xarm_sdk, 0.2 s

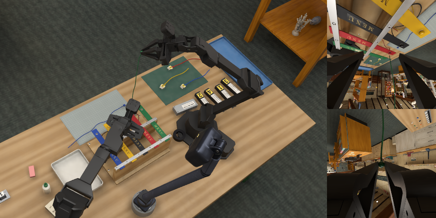R 325 -289 1276, 75 51 -42, -55 84 3, 11. L 234 -146 995, 17 -56 -81, 96 29 0, 66. Camera -257 546 2343, 27 -52 -81, -76 -63 15
right.set_servo_cartesian([324.8, -288.6, 1276.0, 175.4, 65.0, -150.9])
right.set_gripper_position(137)
left.set_servo_cartesian([234.0, -145.7, 994.9, 179.7, 35.9, 106.7])
left.set_gripper_position(850)

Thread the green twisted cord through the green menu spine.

right.set_servo_cartesian([302.9, -300.0, 1299.0, 178.5, 65.5, -147.1])
right.set_gripper_position(109)
left.set_servo_cartesian([234.1, -145.8, 994.7, 179.7, 35.9, 106.7])
